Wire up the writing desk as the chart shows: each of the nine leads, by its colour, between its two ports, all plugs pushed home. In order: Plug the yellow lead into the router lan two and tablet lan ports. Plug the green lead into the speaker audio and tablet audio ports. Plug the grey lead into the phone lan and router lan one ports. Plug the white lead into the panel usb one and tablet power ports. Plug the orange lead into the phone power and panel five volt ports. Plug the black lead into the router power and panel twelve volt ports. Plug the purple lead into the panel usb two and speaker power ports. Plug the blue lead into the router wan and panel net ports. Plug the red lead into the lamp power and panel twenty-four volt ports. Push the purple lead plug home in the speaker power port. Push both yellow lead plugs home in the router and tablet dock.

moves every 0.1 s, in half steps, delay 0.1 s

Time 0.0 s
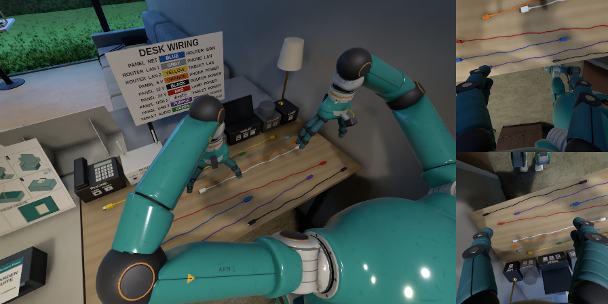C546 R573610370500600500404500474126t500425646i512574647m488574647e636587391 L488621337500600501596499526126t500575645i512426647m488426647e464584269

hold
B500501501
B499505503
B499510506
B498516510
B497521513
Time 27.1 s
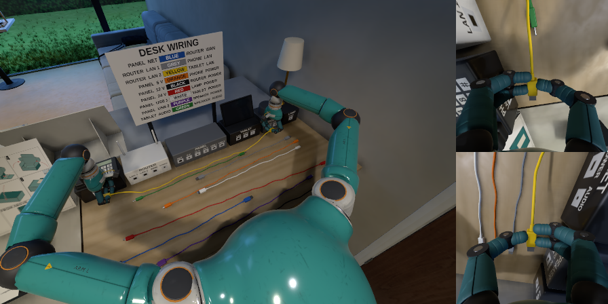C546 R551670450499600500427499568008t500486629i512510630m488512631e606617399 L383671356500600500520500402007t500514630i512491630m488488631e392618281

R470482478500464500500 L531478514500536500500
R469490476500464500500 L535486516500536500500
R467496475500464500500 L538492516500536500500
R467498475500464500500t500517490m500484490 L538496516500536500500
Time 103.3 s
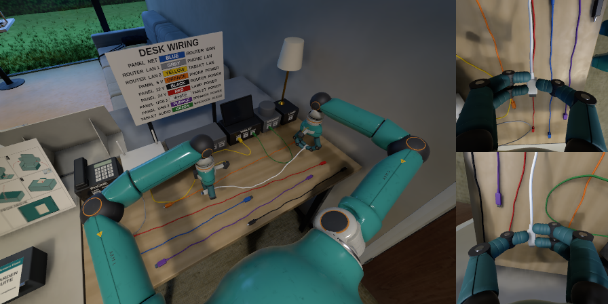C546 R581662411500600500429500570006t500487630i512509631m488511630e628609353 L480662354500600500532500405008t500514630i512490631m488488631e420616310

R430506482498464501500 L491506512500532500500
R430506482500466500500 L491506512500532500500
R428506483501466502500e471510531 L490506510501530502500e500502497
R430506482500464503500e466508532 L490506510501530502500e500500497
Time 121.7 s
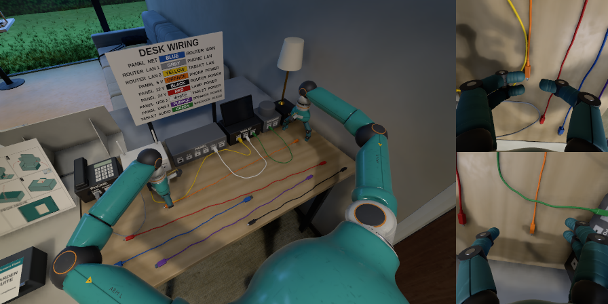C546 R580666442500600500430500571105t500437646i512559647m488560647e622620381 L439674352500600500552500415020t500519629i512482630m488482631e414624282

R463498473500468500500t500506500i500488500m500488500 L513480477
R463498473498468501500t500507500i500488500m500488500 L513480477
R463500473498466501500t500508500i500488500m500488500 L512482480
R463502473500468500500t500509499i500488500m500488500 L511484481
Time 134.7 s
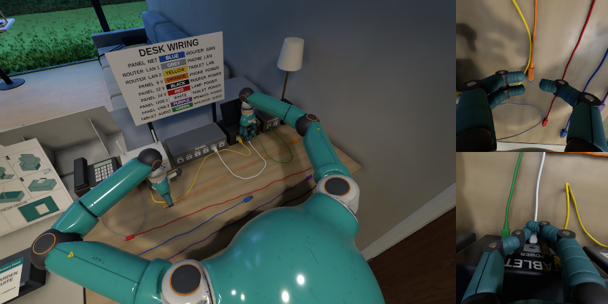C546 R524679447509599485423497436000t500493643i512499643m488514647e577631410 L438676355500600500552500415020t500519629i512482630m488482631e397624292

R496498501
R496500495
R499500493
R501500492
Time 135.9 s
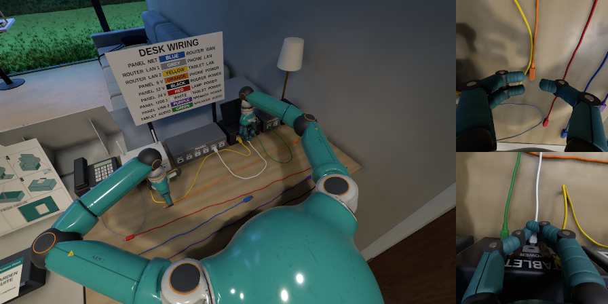C546 R524679446508597479422493438000t500493643i512499642m488514647e575631410 L438676355500600500552500415020t500519629i512482630m488482631e397624292

R491502517
R491502517
hold
hold
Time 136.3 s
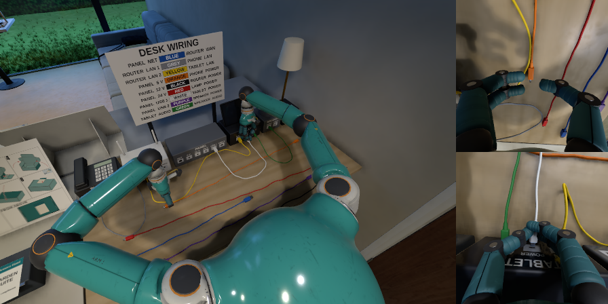C546 R524679446508598480421494439000t500494643i512499642m488515647e575631410 L438676354500600501552501415020t500519629i512482630m488482631e397624292

R495500509
R497500502e503492500
R500500497
R502500493
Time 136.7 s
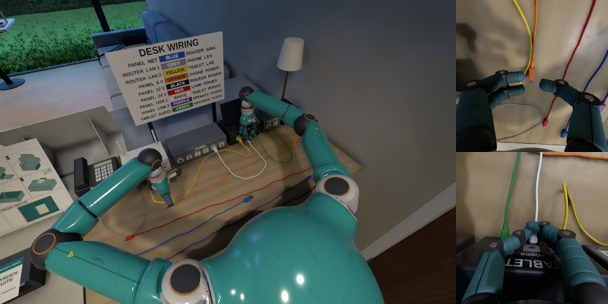C546 R524679446508598481421494438000t500494643i512499642m488514647e576630410 L438676355500600500552500415020t500519629i512482630m488482631e397625292

R502500493
hold
hold
R500500500499500498500
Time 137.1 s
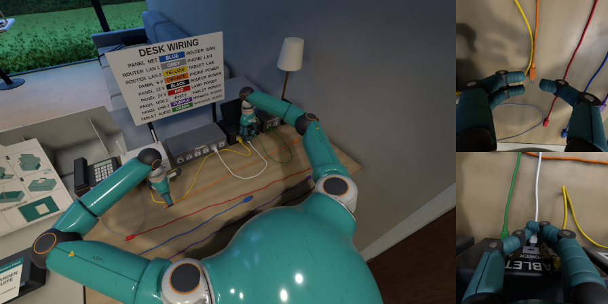C546 R524679445508598480422494438000t500494643i512499642m488515647e577630410 L438676355500600500552500415020t500519629i512482630m488482631e397625292

hold
hold
R500482497
R505462493e510474497
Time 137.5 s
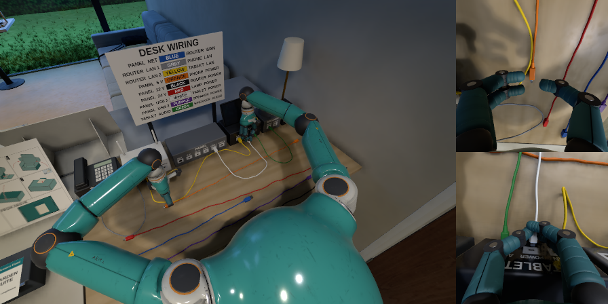C546 R525679445509597479422494438000t500494643i512499642m488515647e577630410 L438676355500600500552500415020t500519629i512482630m488482631e397625292

R519446482504504502500e542460495
R539442475508508504500e568462493
R571462480512510506500e600476485
R593490493515512506500e615484476
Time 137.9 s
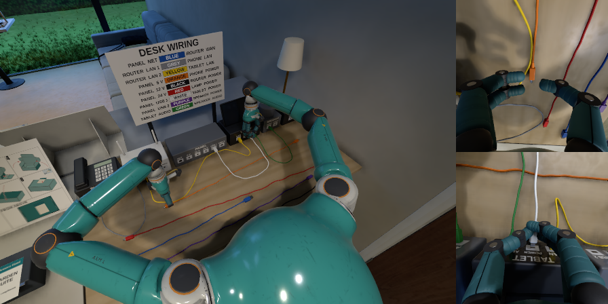C546 R529669442507598482420495440000t500494643i512499642m488515647e585624409 L438677355500600500552500415020t500519629i512482630m488482631e397625292

R596530496514514505500e612496468
R580544495515514506500e598502466
R558560493512512503500
R538560493510510503500
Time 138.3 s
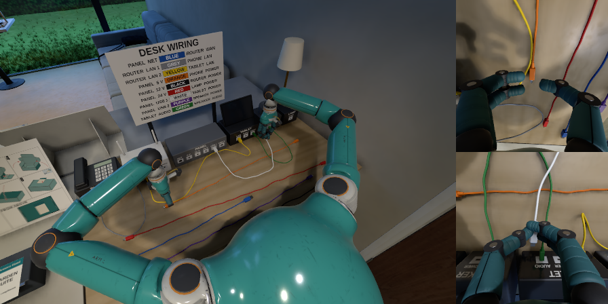C546 R548672441502600494415498447000t500494643i512499642m488515647e608622403 L438676355500600500552500415020t500519629i512482630m488482631e397625292

R522548496507506502500
R513532497
R506516498503502500500
hold
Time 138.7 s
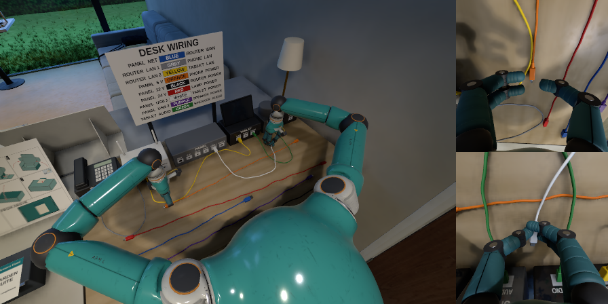C546 R554683440500600499412500452000t500494643i512499642m488515647e616624400 L438676355500600500552500415020t500519629i512482630m488482631e397625292

R502502499500500500500
hold
Rt500518490i500492496m500479491
Rt500506497i500497499m500493498
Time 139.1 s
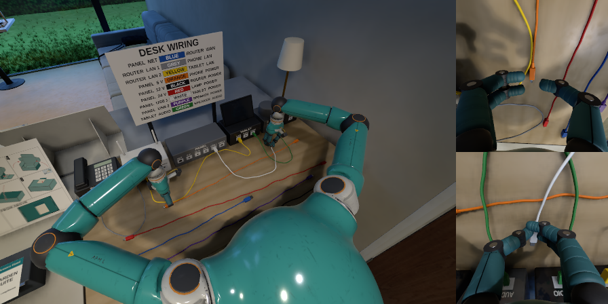C546 R554683440500600500412500452000t500494643i512499642m488515647e617623399 L438677355500600500552500415020t500519629i512482630m488482631e397625292

Rt500499500i500501500m500501500
Rt500498500i500502500m500502500
Rt500497500i500504500m500503500
Rt500496500i500504500m500503499
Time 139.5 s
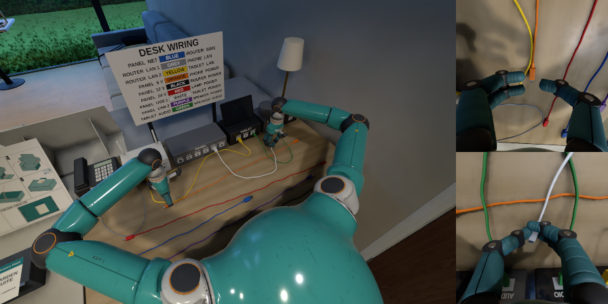C546 R554683440500600500412500452000t500492643i512501642m488517648e617624399 L438677355500600500552500415020t500519629i512482630m488482631e397625292

Rt500490501i500514502m500506499
Rt500490502i500516504m500503499
Rt500491502i500514504
Ri500512503
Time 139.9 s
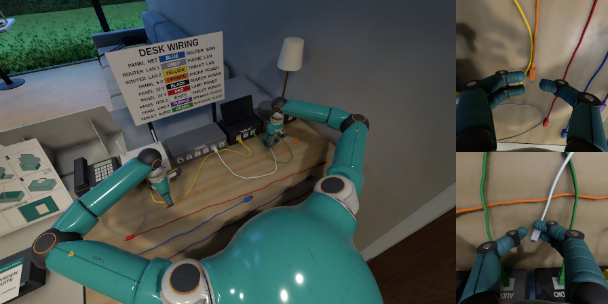C546 R554683440500600500412500452017t500483645i512512644m488522647e617624399 L438676355500600500552500415020t500519629i512482630m488482631e397625292

R498500501i500511503m500499500
R498488501i500512503m500498499
R500474500t500499500i500510503
R501452502i500505501
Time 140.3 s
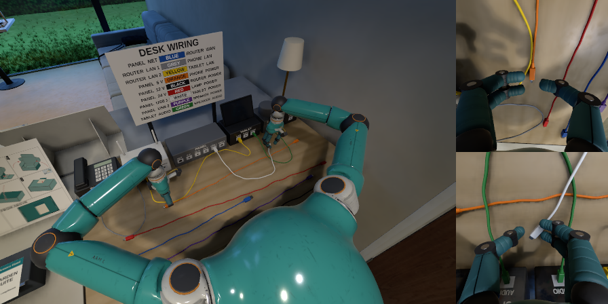C546 R554681440500600500412500452025t500479645i512522647m488521647e616623399 L438677355500600500552500415020t500519629i512482630m488482631e397625292

R500436500i500498500
R500438500i500496499
R501450502i500496499
R500472500
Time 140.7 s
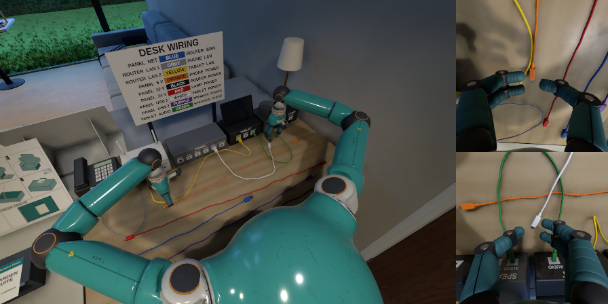C546 R554669440500600500412500452026t500479645i512522647m488520646e616620399 L438676355500600500552500415020t500519629i512482630m488482631e397625292

hold
hold
R498500501
Rm500501500
Rt500492503i500507503m500508503
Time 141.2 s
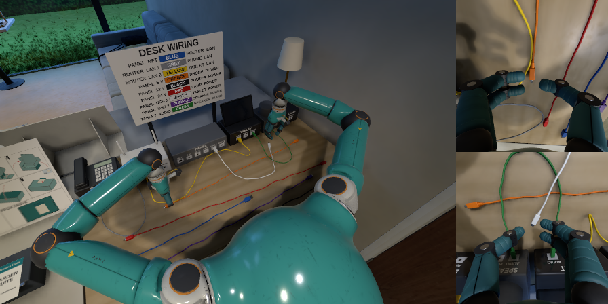C546 R554667440500600500412500452025t500479645i512521647m488520646e615619399 L438676355500600500552500415020t500519629i512482630m488482631e397625292

Rt500475506i500524505m500524505
Rt500458503i500540503m500542503
Rt500455497i500541498m500544498
Rt500467494i500532495m500533495
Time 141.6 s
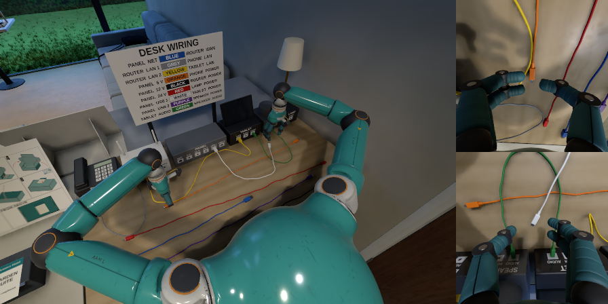C546 R554667440500600500412500452067t500457651i512541652m488541651e615619399 L438676355500600500552500415020t500519629i512482630m488482631e397625292

Rt500483495i500519495
hold
hold
Ri500501500
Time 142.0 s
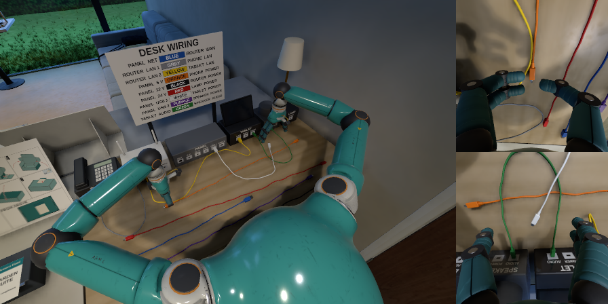C546 R554667440500600500412500452126t500425646i512573647m488573647e615619399 L438676355500600500552500415020t500519629i512482630m488482631e397625292

Rt500505500i500495500m500496500
R500502500500504500500t500513500i500487500m500488500
R500504500500508500500m500488500
R497506500500508500500t500510500i500489500m500489500
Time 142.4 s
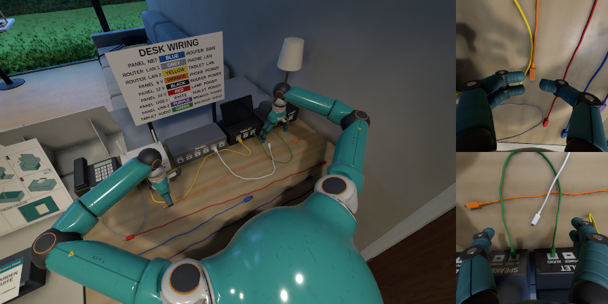C546 R554667440500600500412500453121t500430646i512568647m488569647e615619399 L438676355500600500552500415020t500519629i512482630m488482631e397625292

R497506500500510500500t500507500i500489500m500489500
R499506498500510500500t500506500i500488500m500489500
R499504498500510500500t500505500i500489500m500489500
R500504500500510500500t500506500i500489498m500489499
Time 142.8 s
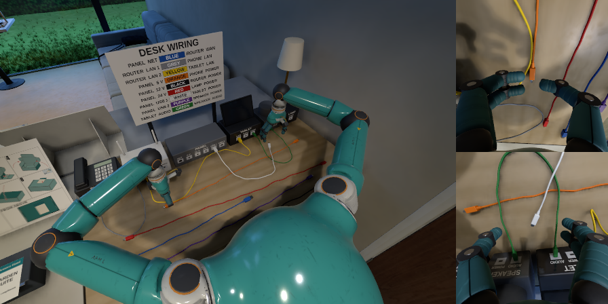C546 R553668440500600500409500460095t500442646i512554647m488554647e615620399 L438677355500600500552500415020t500519629i512482630m488482631e397625292

R498506501500510500500t500507500i500488493m500488494
R497506500500510500500t500508500i500488489m500488490
R497506500500508500500t500509499i500488486m500487485
R499506498500508500500t500509495i500489490m500489489
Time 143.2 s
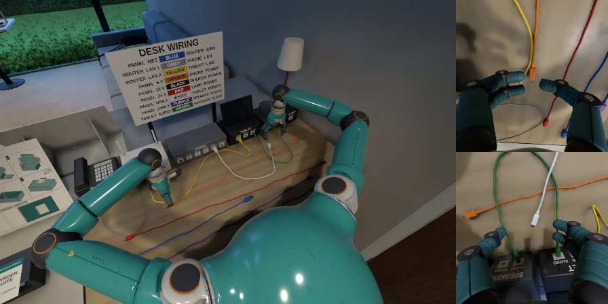C546 R553669440500600500406500467073t500449646i512538641m488539642e615620400 L438677355500600500552500415020t500519629i512482630m488482631e397625292

R499504498500510500500t500509492i500490494m500490493
R497504500500510500500t500509489i500490498m500490498
R498506501500510500500t500512487i500494499
R498506501500510500500t500510491i500495500
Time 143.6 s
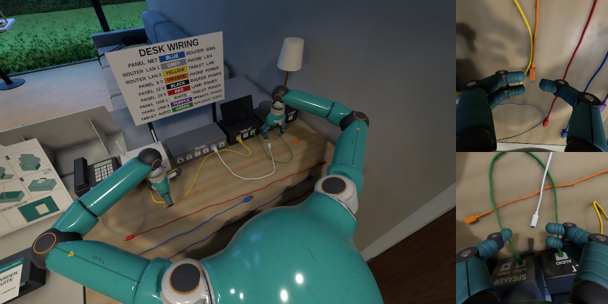C546 R553670440500600500404500473048t500461638i512526631m488527631e615621400 L438676355500600500552500415020t500519629i512482630m488482631e397625292

R497504500500510500500t500508495i500495500m500495500
R497504500500510500500t500506499
R499506498500508500500t500506500
R499506498500508500500t500508500
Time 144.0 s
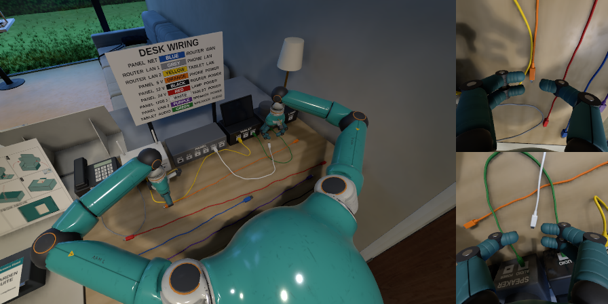C546 R552671440500600500402500481031t500472629i512520631m488520631e615621400 L438676355500600500552500415020t500519629i512482630m488482631e397625292

R500504500500510500500t500505499i500498499m500498499
R498504501500510500500t500502500i500499500m500499500
R497506500500510500500t500501499i500498499m500497499
R497506500500510500500t500506497i500495498m500495498
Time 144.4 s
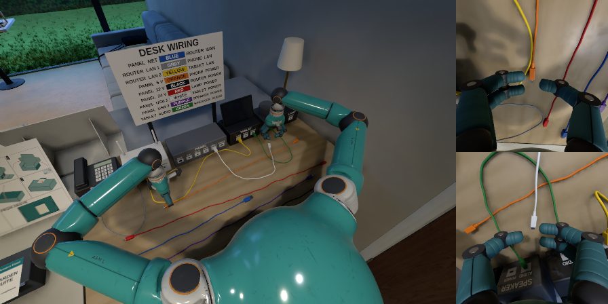C546 R552672440500600500401500488022t500479629i512518630m488518630e615621400 L438676355500600500552500415020t500519629i512482630m488482631e397625292

R499504498500510500500t500502500i500499500m500499500
R499504498500510500500i500502501m500502501
R497506500500508500500
R498506501500508500500t500499501
